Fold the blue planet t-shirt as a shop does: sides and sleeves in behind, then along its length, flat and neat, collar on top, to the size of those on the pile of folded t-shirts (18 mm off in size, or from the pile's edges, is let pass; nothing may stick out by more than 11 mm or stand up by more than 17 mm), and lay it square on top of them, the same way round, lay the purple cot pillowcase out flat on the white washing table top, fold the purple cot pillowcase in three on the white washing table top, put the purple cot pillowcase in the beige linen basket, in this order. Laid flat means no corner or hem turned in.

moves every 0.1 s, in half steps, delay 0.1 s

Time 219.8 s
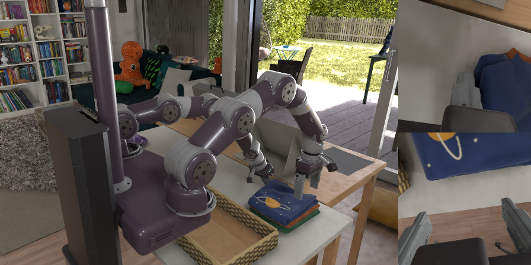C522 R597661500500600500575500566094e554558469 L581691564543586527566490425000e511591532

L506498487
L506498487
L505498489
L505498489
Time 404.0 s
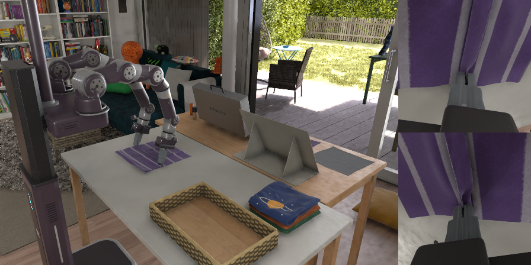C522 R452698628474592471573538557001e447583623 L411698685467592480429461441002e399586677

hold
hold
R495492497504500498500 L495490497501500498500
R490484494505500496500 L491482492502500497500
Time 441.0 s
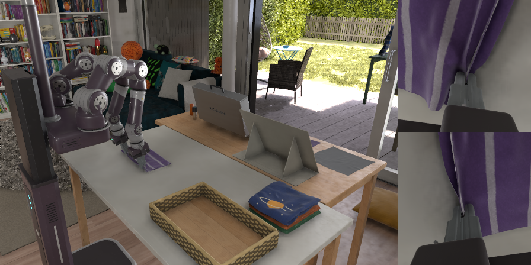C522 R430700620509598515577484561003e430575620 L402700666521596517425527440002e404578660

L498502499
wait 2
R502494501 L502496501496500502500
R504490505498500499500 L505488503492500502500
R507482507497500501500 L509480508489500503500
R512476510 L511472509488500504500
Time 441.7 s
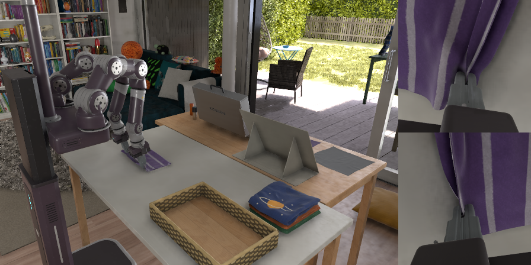C522 R431699621509599514577484561003e430574620 L403699666520597513425524439002e403576662

R516470512496500502500 L513464513490502505500
R518468513493500503500 L517464515493500507500
R520466517 L520464517495500508500
R521464515496500502500 L521464515496500510500
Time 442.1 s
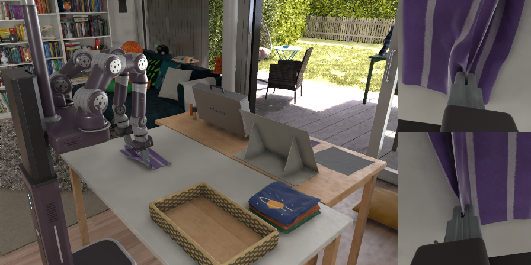C522 R435692624508599511578487562003e431567618 L406691670515599507424516438002e399567666

R519466514495500504500 L518468513497500508500
R518468513496500502500 L517472511499500506500
R514474511496500502500 L514480508499500506500
R509482508 L508486505
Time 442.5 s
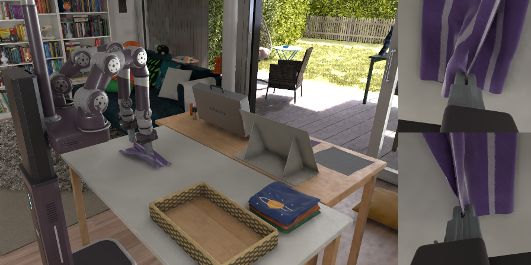C522 R439685627506600508578491562003e431560616 L411685673510599505423511437002e397560666

R506490506 L503492502499500502500
L500496500
hold
hold
hold
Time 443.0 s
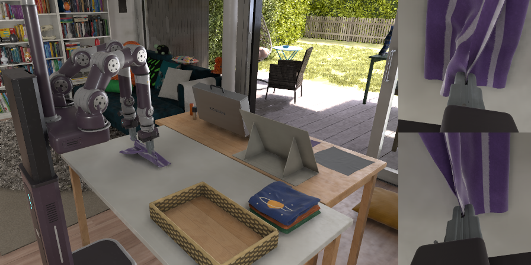C522 R440684629505600507578492562003e431558615 L412684673508600504423509437002e397558666

R494506494 L495504497
R489512491501500498500 L490510494501500498500
R486520489 L486516489
R482524487504500498500 L483520485500500496500
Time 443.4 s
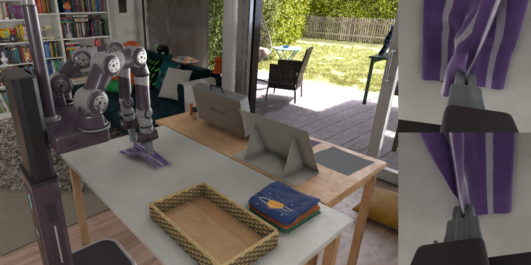C522 R439686627506600508578491562003e431559616 L410685673509599505423510438002e397559666

R479528485504500498500 L479524485500500496500
R479528485504500498500 L477524483503500495500
R480528483505500496500 L477524481503500495500
R482526484505500496500 L475524480500500496500
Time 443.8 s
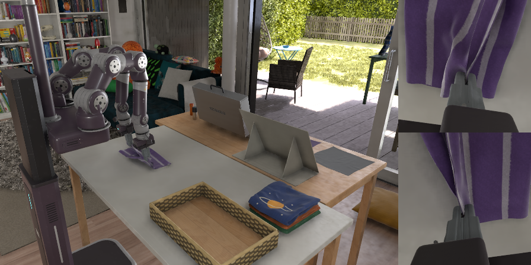C522 R435692624507599510578488562003e431565618 L406691669512599506423513438002e399564666

R482524487504500498500 L475524480500500496500
R484522488503500499500 L475524480
R488520490503500499500 L476520482501500498500
R488516490503500499500 L477516483499500497500
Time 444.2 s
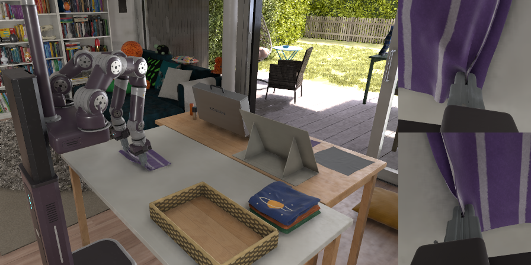C522 R432698622509599513578485561003e430571620 L401697665515599507423516438002e401571665

R491510492 L482512484499500497500
R493506496 L486508489
L492504495
hold
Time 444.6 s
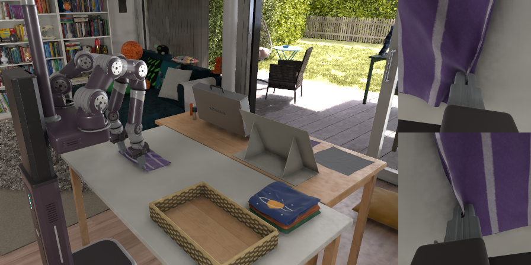C522 R430700620509599514577484561003e430575620 L398699662516598507423517438002e401575664

hold
L498498499499500502510
L497498498499500506507
L497500498497500508500
L498498496496500510506
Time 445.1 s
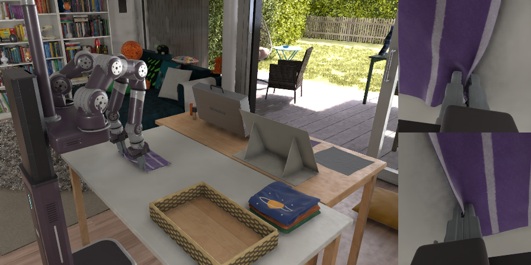C522 R430700620509599514578484561003e430575620 L397699662514599506423515438008e402575664

L496498495494500513500
L494498494493500515506
L492498495493500515500
L492498495494500513510
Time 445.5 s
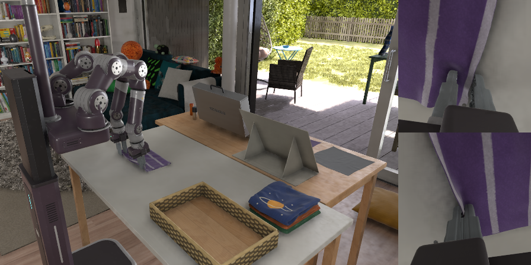C522 R430700620509599514578484561003e430575620 L397699661505600502422505437020e402574664

L491498492494500510500
L490498489496500507512
L486496489
L485492486500500500510
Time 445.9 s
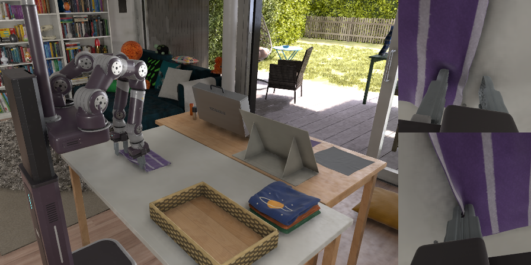C522 R430700620509599514578484561003e430575620 L395699660497600498422496437042e402573664

L489476488502500497500
L494464491506500494500
L504474498506500494500
L511492505504500493500
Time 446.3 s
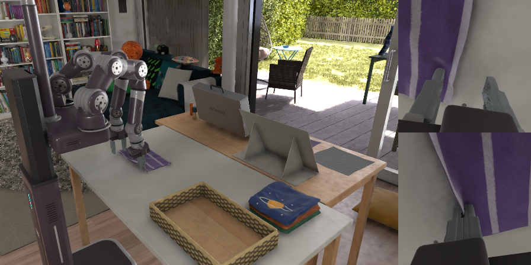C522 R430700620509599514578484561003e430575620 L393695658499600500422499437052e401569661

L515502510503500495500
L517504511
L510502506501500498500
hold
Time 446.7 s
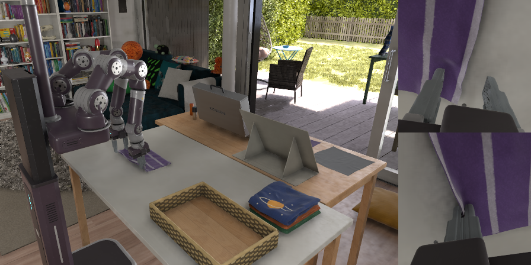C522 R430700620509599514578484561003e430575620 L396694659502600502422503437052e401568660

hold
L502500501
L506504506499500502500
L506506509498500503500
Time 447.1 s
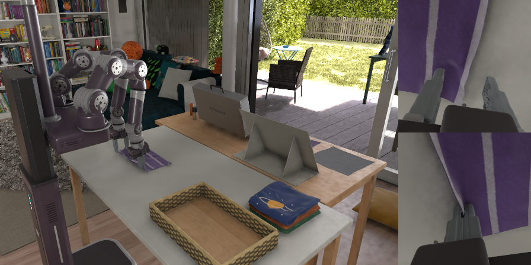C522 R430700620509599514578484561003e430575620 L397694660503600503422504437052e401568661

L508508510498500503500
L506512506
L502516501499500502500
L500516500
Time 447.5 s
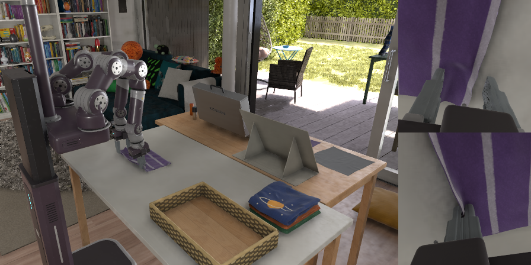C522 R430700620509599514578484561003e430575620 L399697662501600501422501437052e402571663

L497516498
L498514499
L498510499
hold
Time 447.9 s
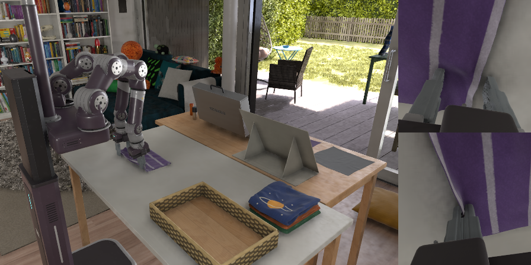C522 R430700620509599514578484561003e430575620 L399701662500600501422500437052e403574663

hold
hold
L500504500501500498500
L500504500503500495491
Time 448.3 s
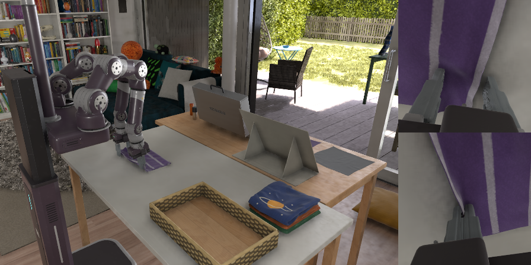C522 R430700620509599514578484561003e430575620 L399701662501600501422501437052e403575663

L503504502503500495500
L504502505501500498490
L506502506
L504502505501500498493
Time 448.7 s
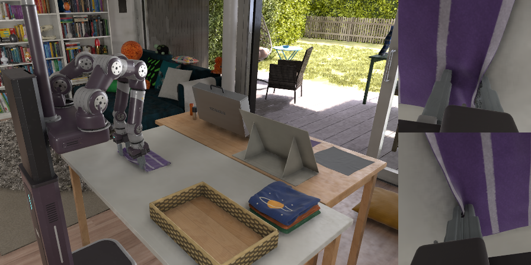C522 R430700620509599514578484561003e430575620 L400701663504600503422505437034e403575663

L506502506504500498500
L506502506504500498493
L507502504502500497500
L505502503502500497494
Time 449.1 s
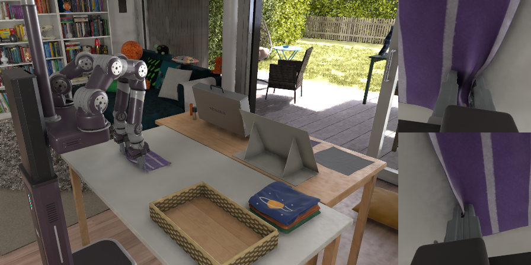C522 R430700620509599514578484561003e430575620 L401701664506600505422507437020e403575663

L506502506505500496500
L504502505506500494493
L505502503503500495493
L507502504
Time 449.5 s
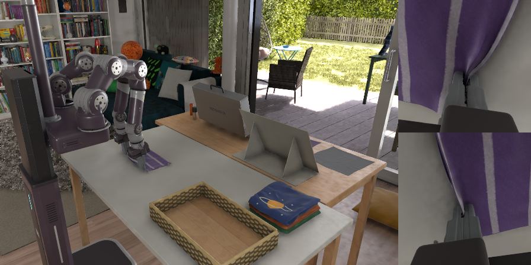C522 R430700620509599514578484561003e430575620 L402701665509599508423512438007e403575663

L506502506
hold
L502502501
hold
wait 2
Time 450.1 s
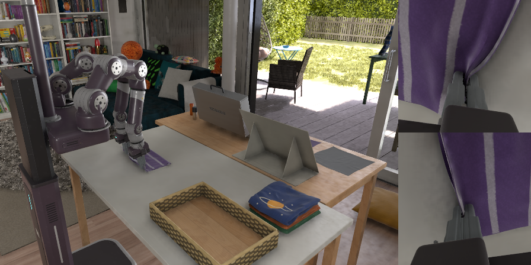C522 R430700620509599514578484561003e430575620 L403701666509599508423512438007e403575663

R502494501 L503496502
R505488503 L506488506498500499500
R507486504 L506484506496500500495
R506486506 L506484506
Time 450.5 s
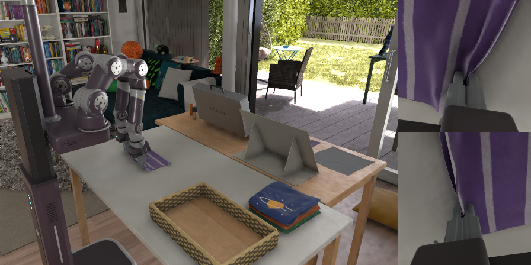C522 R431699621509599514578484561003e430574620 L404699667510599507423512438005e402574664

R506486506497500501500 L507482504498500499500
R507486504 L505484503497500501500
L503490502
hold
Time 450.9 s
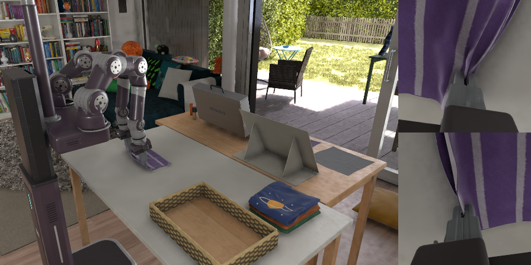C522 R433696622509599512578485561003e430570619 L406696668509599505423510437003e401570665

hold
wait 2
R504490505 L503492502
R511482509499500502500 L507484507
R516476512496500502500 L514478511
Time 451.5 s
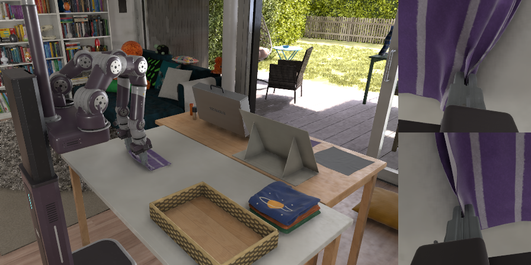C522 R433695623509599513578485561003e430569619 L406696668509599505423510438003e401569665

R521468515494500501500 L519472514
R523462519493500503500 L524464518499500502500
R525458520495500504500 L525458520
R527454521496500502500 L525456520
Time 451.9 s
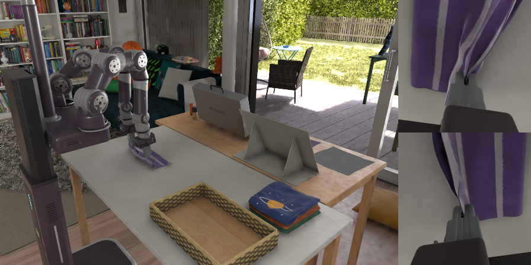C522 R438689626507599509578489562003e431563617 L411689671509600504423510437003e399564666

R523456519 L525458520
R520462517e493476481 L521464515
R516470512e493484481 L516472512
R512474510 L512474510
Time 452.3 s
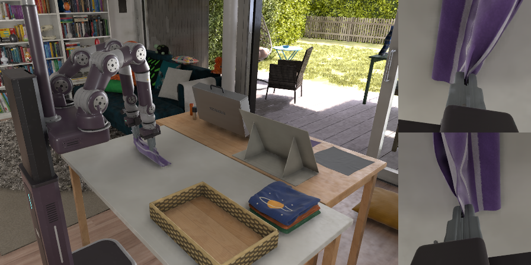C522 R443680631506600508578491562003e430555613 L416681676509600504423509437003e395557666

R514470511 L514470511
R519460514 L518460516501500498500
R521454515501500498500 L522452518
R519450514 L519450514
